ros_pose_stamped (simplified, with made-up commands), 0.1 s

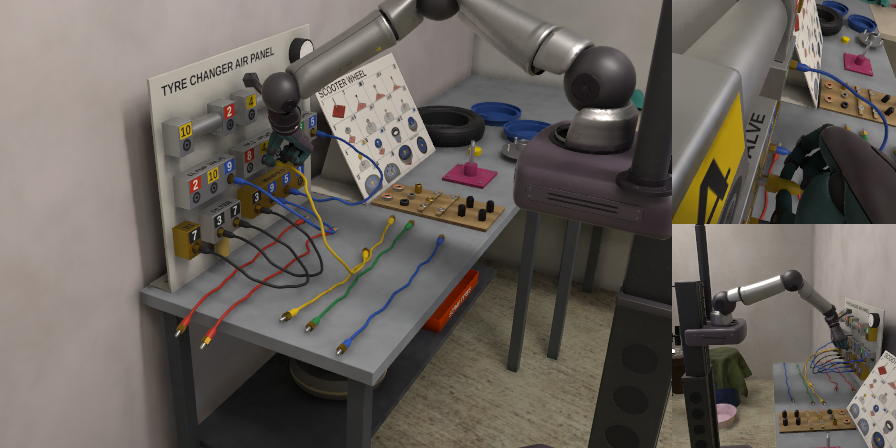R 697 44 991, 41 10 -90, -14 -97 -18, 2, tips 15 34 107, 19 56 108, 6 45 62, -10 43 56, -22 41 51. Base. Camera -173 1310 1616, 44 -78 -45, -87 -50 1
pose: {position: {x: 0.6970, y: 0.0444, z: 0.9907}, orientation: {x: -0.972, y: 0.089, z: -0.206, w: 0.073}}
gripper: {position: 0.0020}
thumb: {thumb_x: 0.0152, thumb_y: 0.0336, thumb_z: 0.1069}
index: {index_x: 0.0194, index_y: 0.0560, index_z: 0.1081}
middle: {middle_x: 0.0063, middle_y: 0.0451, middle_z: 0.0624}
ring: {ring_x: -0.0097, ring_y: 0.0431, ring_z: 0.0557}
little: {little_x: -0.0219, little_y: 0.0415, little_z: 0.0510}
base: {forward: 0.0000, left: 0.0000, turn_left: 0.000}

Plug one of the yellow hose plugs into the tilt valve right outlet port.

pose: {position: {x: 0.7049, y: 0.0445, z: 0.9930}, orientation: {x: -0.972, y: 0.087, z: -0.207, w: 0.073}}
gripper: {position: 0.0000}
thumb: {thumb_x: 0.0167, thumb_y: 0.0436, thumb_z: 0.1014}
index: {index_x: 0.0209, index_y: 0.0460, index_z: 0.1026}
middle: {middle_x: 0.0063, middle_y: 0.0452, middle_z: 0.0624}
ring: {ring_x: -0.0098, ring_y: 0.0433, ring_z: 0.0555}
little: {little_x: -0.0216, little_y: 0.0415, little_z: 0.0510}
base: {forward: -0.0001, left: 0.0000, turn_left: 0.000}
